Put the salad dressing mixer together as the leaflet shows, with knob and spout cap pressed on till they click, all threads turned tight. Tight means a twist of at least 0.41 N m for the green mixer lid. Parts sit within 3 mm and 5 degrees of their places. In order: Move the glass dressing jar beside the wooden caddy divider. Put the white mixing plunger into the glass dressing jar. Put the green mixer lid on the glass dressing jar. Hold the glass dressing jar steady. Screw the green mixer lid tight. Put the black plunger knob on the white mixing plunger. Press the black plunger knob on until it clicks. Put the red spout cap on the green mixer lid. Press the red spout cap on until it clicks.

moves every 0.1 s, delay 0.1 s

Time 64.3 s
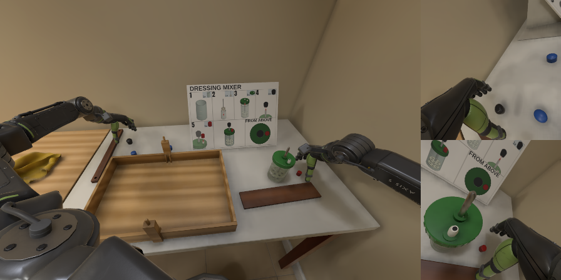C542 R588621341499600498512502599092t515492624i521597627m504601625r487601622l472601604e615565247 L397619391501600501459501409089t515505624i521402626m504401625r487401622l473402606e384558295 E528541

hold
Rt500509500i500498499m500491500r500491500l500493503 L501505499500499500500t500490500i500509500m500510500r500509500l500509503
R501500499t500512500i500496499m500488500r500488500l500490504 L502512499500498501500t500487500i500511500m500512500r500512500l500511503
Rt500511500m500489500r500488500 L502516499t500488500i500510499m500512500r500512500l500512502
R500500500t500510500m500488500r500488500l500491502 L501517499t500489500i500510500m500512500r500512500l499509500
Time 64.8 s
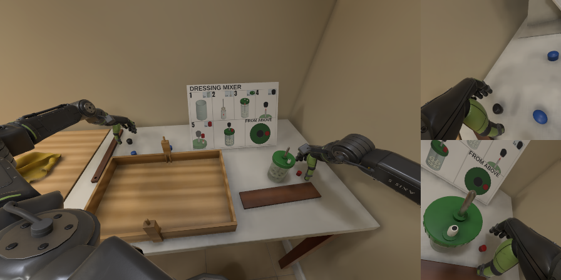C542 R588622341499600498512502599075t515502625i520592628m504592625r487592622l472593607e615565247 L397623391500600500461500408070t515495624i521411626m504411625r487410622l473414610e384559296 E528541

R500500500t500511500i501495499m500488500r500488500l500484501 L500514499500499500500t500490500i500511500m500510500r500510500
R500500499t500511500i500492499m500488500r500488500l500485501 L500510499i500504500m500502500r500505500l499500499
R500500498t500510500i500491500m500489500r500490500l500494500 Lt500498500i500503500m500504500r500503500l500500499
R501501499t500509500i500490500m500495500r500495500l500496500 Lt500497500i500503500m500502500
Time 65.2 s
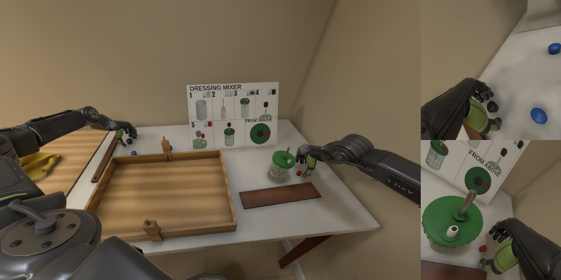C542 R588622342499600498512502599053t515514625i521586626m504578626r487578622l472577609e615565247 L397629391500600500462500408050t515485624i521420625m504420625r487421622l472419609e385560297 E528541

R502505499501500500500t500502500i500489500m500496500r500496500 Lt501485498i500510499m500506499l500501500
R501509500502500501500t500503500i500490500m500498500 L501498499t500495500i500503500m500501500r500501500
R501512500t500502500 Lt500502500i500499500
R501512499t500505499i500499499m500498499
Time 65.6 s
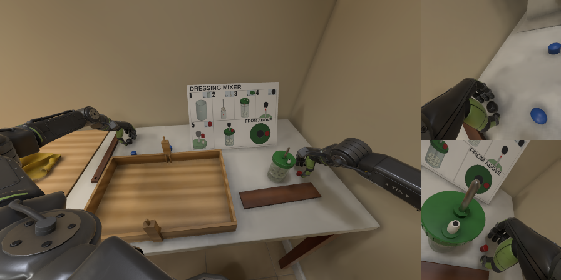C542 R588625342498600500512501599039t515519625i521574626m504573626r487573622l472575609e615567247 L397629391500600500462500408037t515477624i521426625m504424625r488422622l472420609e385560297 E528541

R501510499t500502500i500499500m500499500
R501507499
R500504499t500499500i500499500
hold
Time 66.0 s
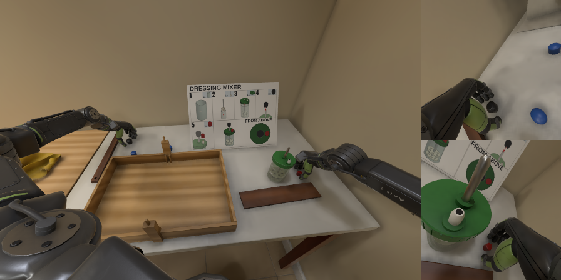C542 R588630342498600500512501599035t515522625i521572626m504572625r487572622l472575609e614569247 L397629391500600500462500408045t515483624i521423625m504423625r488422622l472420609e385560297 E528541

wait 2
Lt500495500i500505500m500505500r500505500l500506500
Rm500501500
Li500505500r500505500l500506500
Lt500496500i500505500m500505500r500506500l500506500
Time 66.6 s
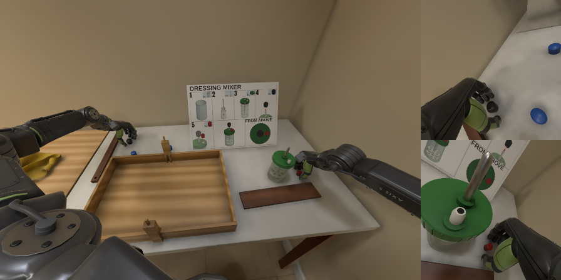C542 R588630342498600500512501599036t515521624i521572625m504572626r487572622l472575609e614570247 L397629391500600500462500408037t515479624i521427625m504427625r488426622l472425609e385560297 E528541

Lt500496500i500505500m500505500r500506500l500506500
Li500505500r500506500l501505500
Lt500496500i500505500m500505500r500506500l501505500
Lt500496500i500505500m500505500r500506500l500505500
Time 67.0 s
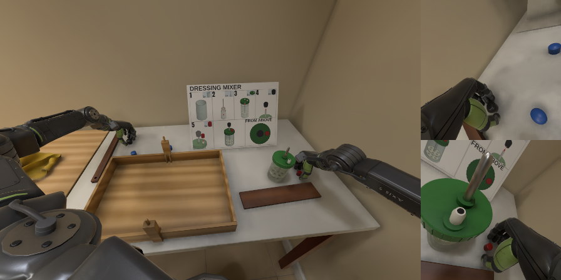C542 R588630342498600500512500599036t515521624i521572625m504573626r487572622l472575609e614570247 L397629391500600500462500408028t515476624i521433625m504432625r488433622l472432609e385560297 E528541

Lt500496500i500505500r500506500l500505500
Lt500496500i500505500m500505500r500506500l500504500
Lt500501500i500505500m499500500r500506500l500505500
Lt500493498i500503499m500501499r500503500l500503500
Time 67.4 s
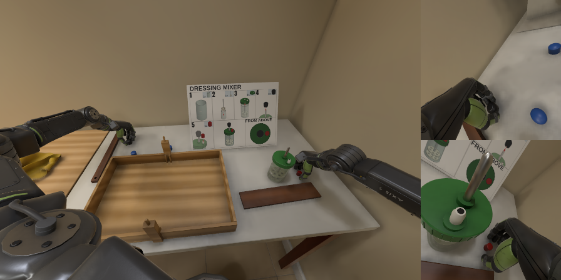C542 R588630342498600500512500599036t515521624i521572625m504573626r487572622l472575609e614570247 L397629391500600500462500408022t515473625i521437626m504436625r488439622l472437609e385560297 E528541

Lt502479494i500509497m500504498
Lt503469488i499513494m501507497
L501497498t502477492i499512495
L507490496500502500500t502478493i499514495m500509497r500501500l500502500
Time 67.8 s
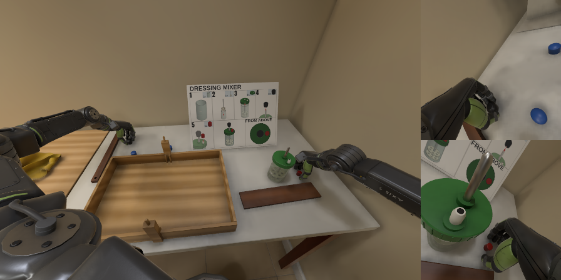C542 R588630342498600500512500599036t515521624i521572625m504573626r487572622l472575609e614570247 L397629391500600500462500408018t515470624i521438626m504436625r488443622l472440609e385560297 E528541

L515481495500504500500t502480493i499515495
L527475491500507500500l500501500
L536471488501510500500t502479493m501509497
L542470486501511500500
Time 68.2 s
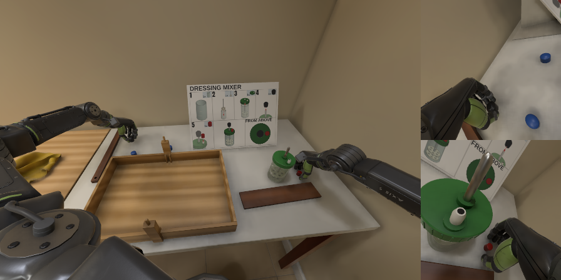C542 R588630342498600500512501599036t515521624i521572625m504573626r487572622l472575609e614570247 L404622389500600500456500410018t516469624i521438625m503436625r488443622l472442609e384558295 E528541

L545470485500511500500
L546471485499510500500
L546471485500510500500t501477492i500516495
L545471485500511500500m501509496
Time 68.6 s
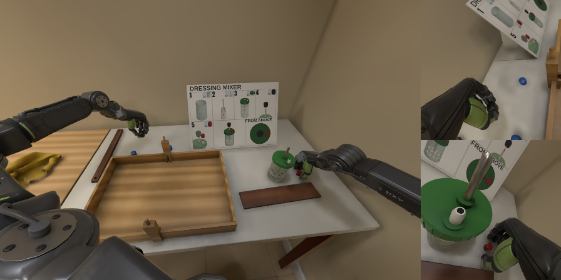C542 R588630342498600500512500599036t515521624i521572625m504573626r487572622l472575609e614570247 L423610383500600501442500418018t516470624i521438625m504436625r488444622l472441609e383557293 E528541

L545470485500511500500t502475491i499516494m501510496
L545471485500510499500
L545471486500510499500
Re500500502 L546472485500510500500t502479493i499514495m500509497e513502520
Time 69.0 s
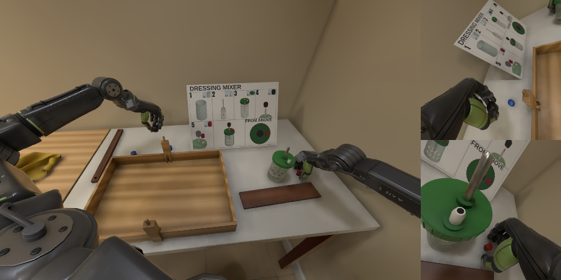C542 R588630342498600500512501599036t515521624i521572625m504573626r487572622l472575609e614570247 L445596376500600501429501430018t515470624i521438626m504436625r488444622l472441609e386559299 E528541

L547474485500510500500
L548478485500511500500
L550485483499511500500
L552490483500510499500
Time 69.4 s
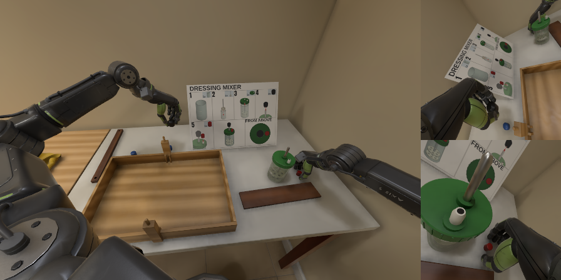C542 R588630342498600500512500599036t515521624i521572625m504573626r487572622l472575609e614570247 L466586370500600501418500442018t515470624i521438626m503436626r488444622l472441609e394559309 E528541

L552494483500510499500
L552497482500511500500
L552498482500511500500e530500524
L552499483500510500500e533500523
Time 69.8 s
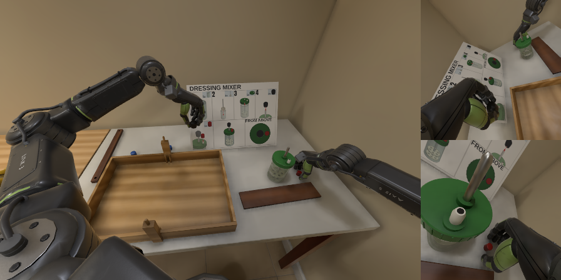C542 R588630342498600500512501599036t515521624i521572625m504573626r487572622l472575609e614570247 L486584363500600501411500454018t515470624i521438626m503436626r488444622l472441609e403561317 E528541

L552499483500510499500e535499522
L553499483500510499500e537500520
L552498483501510499500
L552498483501510499500
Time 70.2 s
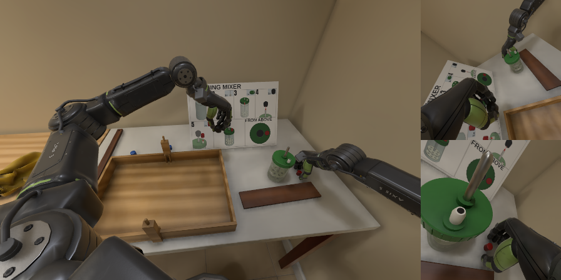C542 R588630342498600500512500599036t515521624i521572625m504573626r487572622l472575609e614569247 L512584356500600501404500471018t515470624i521438626m503436626r488444622l472441609e423560329 E528541

L552500482500510500500
L551499483500510500500
L551499483500510500500
L551499483500510499500t502477492i499515495m501510496
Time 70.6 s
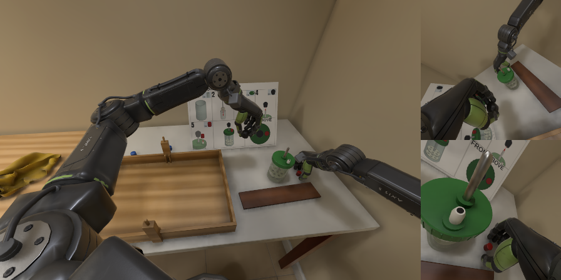C542 R588630342498600500512501599036t515521624i521572625m504573626r487572622l472575609e613570247 L535584348500600501401500486018t515470624i521438625m503436626r488444622l472441609e443561334 E528541

L551499483501510499500t502474490i499516494m501511495e548496502
L548499484501510499500t502471489i499518493m501512495e546495499
L542498485500508499500t503469487i499519492
L530499489500506500500
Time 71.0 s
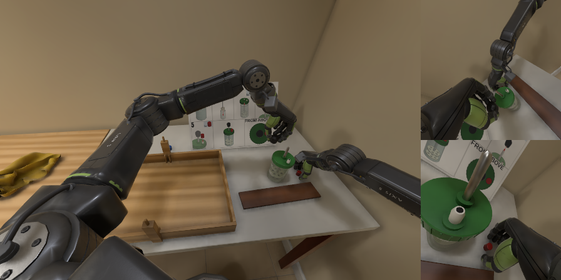C542 R588630342498600500512501599036t515521624i521572625m504573626r487572622l472575609e613569247 L554584342500600501400500500017t515470624i522439626m503436625r488444622l472441609e459559334 E528541

L518499493500504500500
L508499496t502473490i497516494
Lt501480493i497512496m501511495
hold
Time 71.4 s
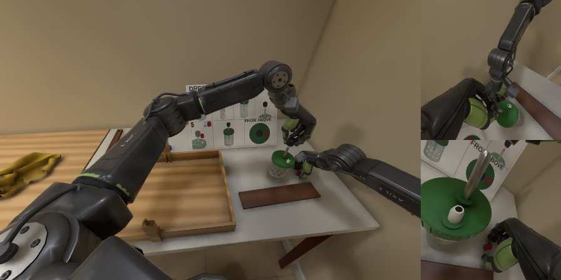C542 R588630342498600500512500599036t515521624i521572625m504573626r487572622l472575609e613569247 L564584339500600501400500506016t515469624i522439625m503436626r488444622l472441609e469558332 E528541

Lt502480493
hold
hold
L498499500
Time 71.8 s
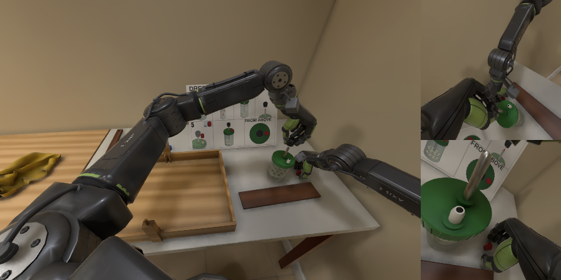C542 R588630342498600500512500599036t515521624i521572625m504573626r487572622l472575609e613569247 L564584339500600501400500506017t515469624i521439625m503436625r488444622l472441609e469558332 E528541

hold
L498499500
hold
hold
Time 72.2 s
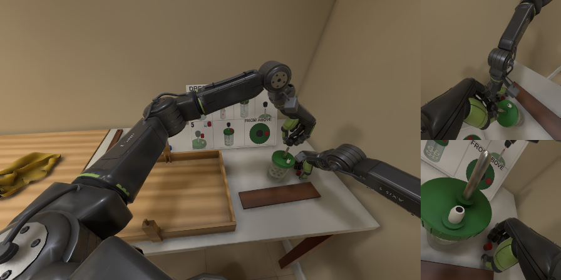C542 R588630342498600500512500599036t515521624i521572625m504573626r487572622l472575609e613569247 L563584339500600501400500506017t515469624i521439625m503436625r488444622l472441609e468559332 E528541

L499502498
L500504498
L500505498500500499500
L500505498
L499505499
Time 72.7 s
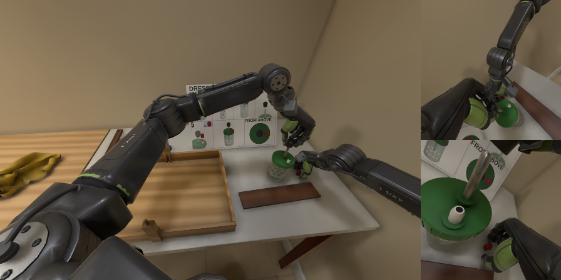C542 R588630342498600500512500599036t515521624i521572625m504573626r487572622l472575609e613569247 L564586339501600501400501506017t515469624i521439625m503436625r488444622l472441609e468560332 E528541

L499505499
L499505499
L499505499
L499505499
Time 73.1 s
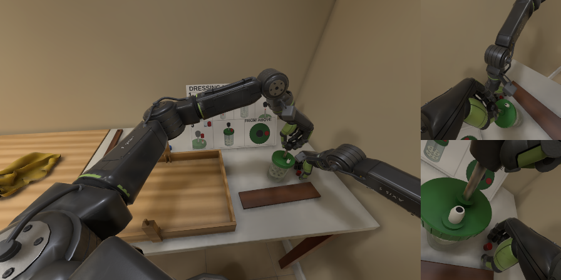C542 R588630342498600500512500599036t515521624i521572625m504573626r487572622l472575609e613569247 L564589339501600501400501506017t515469624i521439625m503436625r488444622l472441609e467561333 E528541

L499505499
L499507499t501478492i499514495m502511495
L499509499t501475491i499515494m502512495
L499509500t502472489i499517493
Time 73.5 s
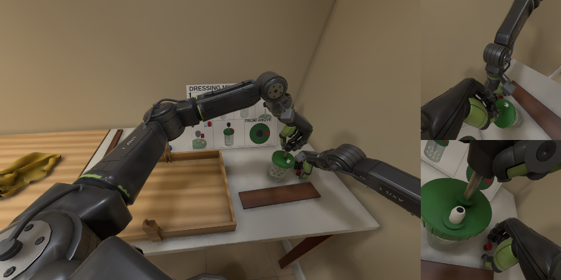C542 R588630342498600500512500599036t515521624i521572625m504573626r487572622l472575609e613569247 L564590339502600501400502506016t515470624i521440625m503437625r488444622l472441609e467563333 E528541

Lt502470488m501513495
hold
hold
L499505500
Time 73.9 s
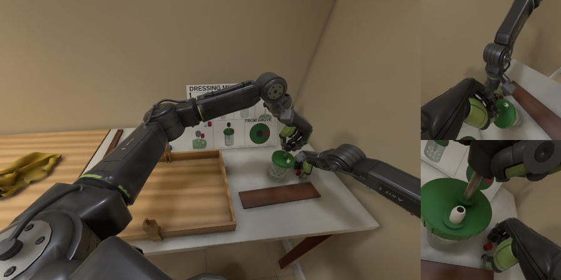C542 R588630342498600500512500599036t515521624i521572625m504573626r487572622l472575609e613570247 L564590339502600501400502506016t515469624i522440625m503437625r488444622l472441609e468563333 E528541

L499502500
L499502499
hold
hold
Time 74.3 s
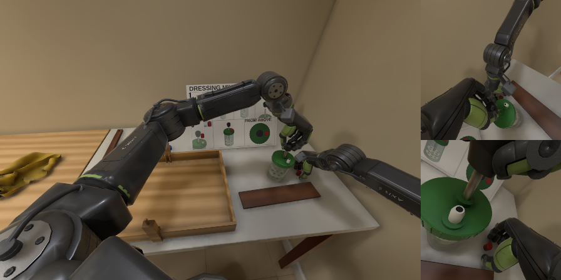C542 R588630342498600500512501599036t515521624i521572625m504573626r487572622l472575609e613569247 L564590339502600501400502506016t515470624i522441625m503437625r488444622l472441609e467562333 E528541

L498501499t502477492i498512496m501510496
L498500499t501492498i499504499m501504499
L498499499t500501500i500499500m500499500r500499500l500499500
L498497499t500503500i501497500m500497500r500496500l500496500
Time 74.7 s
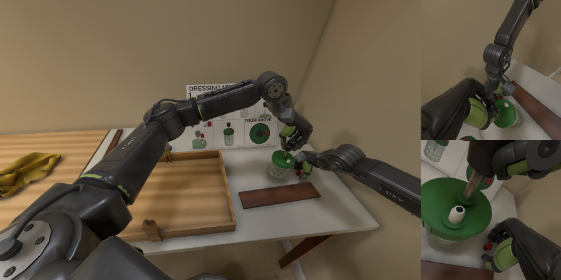C542 R588630342498600500512500599036t515521624i521572625m504573626r487572622l472575609e613569247 L564590339502600501400501506017t515470624i521440625m503436625r488444622l472441609e467562333 E528541

L498493499t500505500i501496500m500495500r500494500l500494500
L498487499t500507500i500491500m501492500r500486500l500488500
L499484499t500505500i499492500m501494500
L500485499m501498500l500492500
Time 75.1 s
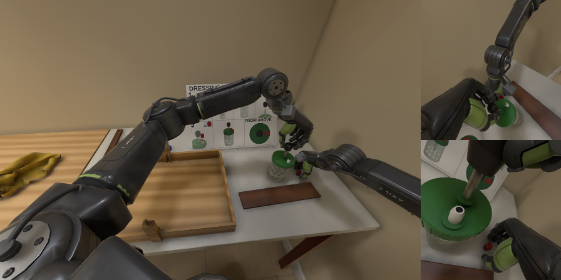C542 R588630342498600500512500599036t515521624i521572625m504573626r487572622l472575609e613569247 L563587339501600501400501506027t515475624i522435625m503431625r487437622l472435609e467561332 E528541

L504489500i499498500
L508492501500500501500m500502500
L510496501m500501500
L511499501500500501500t500499500e513494496
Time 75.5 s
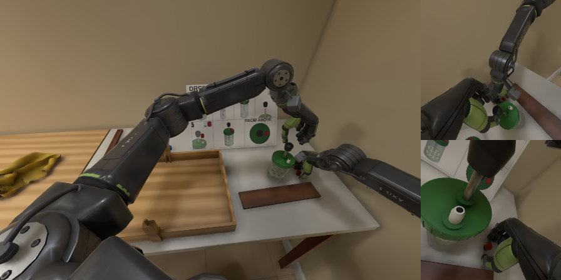C542 R588630342498600500512500599036t515521624i521572625m504573626r487572622l472575609e613569247 L566582339500600500400500506034t515478624i521429625m504429625r487429622l472427609e472558332 E528541

L510502501
L507503501
L503505501
L500506499
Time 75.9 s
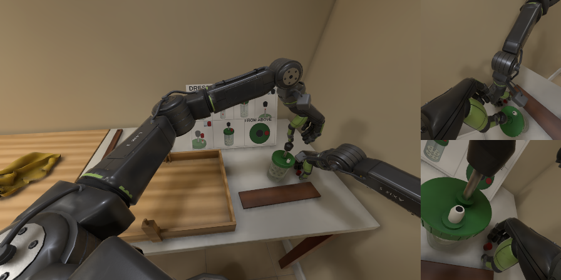C542 R588630342498600500512500599036t515521624i521572625m504573626r487572622l472575609e613569247 L570583340499600500400499506033t515477624i521429625m504429625r487429622l472427609e475557331 E528541

L499506499
L498506499
L499509499
L499511500500500501500t501501501
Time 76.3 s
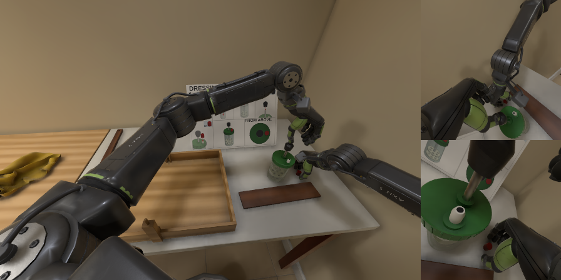C542 R588629342498600500512500599036t515521624i521572625m504573626r487572622l472575609e613569247 L570585340500600501400500506032t514476624i521429625m504429625r487429622l472427609e475558331 E528541

L499514500
L499515501
L498516501
hold
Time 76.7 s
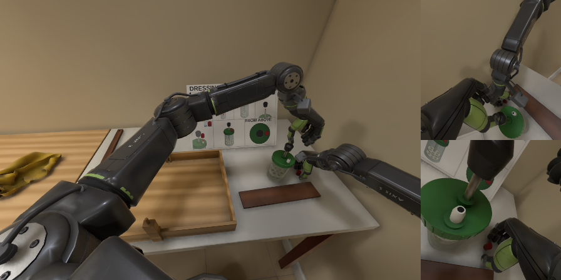C542 R588629342498600500512500599036t515521624i521572625m504573626r487572622l472575609e614570248 L571585340499600501400499506032t515476624i521429625m504429625r487429622l472427609e476558331 E528541

hold
L499515501t501502502
L499509501
L498502500t501503502
L498496500
